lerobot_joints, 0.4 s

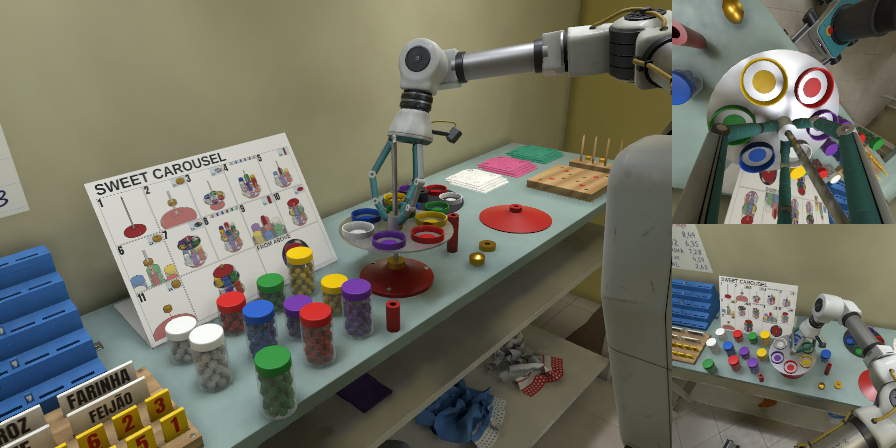R joints 110 55 -111 83 -59 78 100, 576 -223 134, -8 36 -93, -19 91 37, 22, tips 0 -15 198, 17 11 199, -14 10 199. Torso joints 288. Base. Camera -36 434 527, 70 -58 -41, -66 -75 -6
{"j1.pos": 109.9, "j2.pos": 55.4, "j3.pos": -111.2, "j4.pos": 82.9, "j5.pos": -59.3, "j6.pos": 77.7, "j7.pos": 99.5, "grip.pos": 13, "thumb_x.pos": 0.0, "thumb_y.pos": -14.9, "thumb_z.pos": 198.0, "index_x.pos": 17.1, "index_y.pos": 10.6, "index_z.pos": 199.0, "middle_x.pos": -14.0, "middle_y.pos": 10.2, "middle_z.pos": 199.2, "t1.pos": 287.6, "forward.pos": 0.0, "left.pos": 0.0, "turn_left.pos": 0.0}

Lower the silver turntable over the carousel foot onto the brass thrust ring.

{"j1.pos": 105.1, "j2.pos": 55.3, "j3.pos": -113.7, "j4.pos": 83.1, "j5.pos": -60.2, "j6.pos": 71.2, "j7.pos": 97.1, "grip.pos": 15, "thumb_x.pos": 1.0, "thumb_y.pos": 7.7, "thumb_z.pos": 190.1, "index_x.pos": -23.4, "index_y.pos": -9.7, "index_z.pos": 177.4, "middle_x.pos": 24.4, "middle_y.pos": -6.9, "middle_z.pos": 181.1, "t1.pos": 286.8, "forward.pos": 0.1, "left.pos": -0.2, "turn_left.pos": 0.0}
